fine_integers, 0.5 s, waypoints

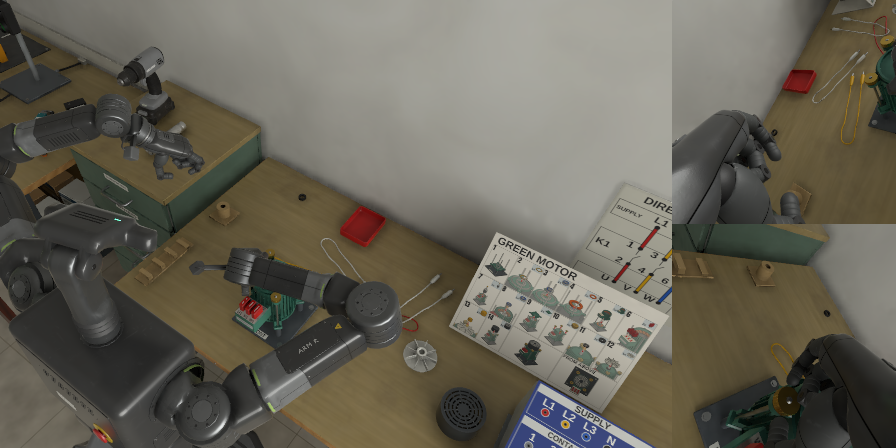R 366 11 172, -1 0 -100, 80 60 -1, 20, tips 16 22 106, 17 71 107, 6 43 74, -10 40 66, -22 39 59. L 420 247 352, 1 0 -100, -82 58 -1, 20, tips 17 -22 106, 17 -72 108, 6 -43 74, -10 -40 66, -22 -39 60. Base. Camera -146 -537 1225, 57 34 -75, 56 -83 5
36616,1123,17199,-13981,-28082,115,2039,1618,2201,10604,1671,7143,10748,612,4337,7407,-963,4040,6571,-2175,3947,5934,41960,24687,35189,-14412,27825,-44,2023,1678,-2238,10640,1662,-7190,10771,633,-4332,7396,-963,-3987,6584,-2153,-3881,5971,0,0,0

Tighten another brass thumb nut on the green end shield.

36575,1304,17225,-7953,-30401,-76,2056,1666,2130,10652,1640,7184,10764,614,4408,7342,-965,3984,6627,-2161,3949,5951,41959,24733,35178,-14288,27873,-58,2029,1676,-2180,10626,1644,-7245,10738,634,-4370,7342,-967,-3983,6576,-2136,-3876,5974,-23,-22,-3
